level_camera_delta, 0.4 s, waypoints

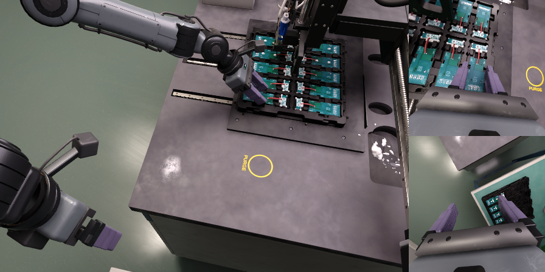R -193 466 115, 11 99 4, 88 -8 -46, 94. L 145 693 537, 66 73 -16, -20 -4 -98, 40. Base. Camera 1620, -2 87 50, 100 2 0

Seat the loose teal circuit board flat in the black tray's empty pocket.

R500500500 L503482501503501496461 B500500500
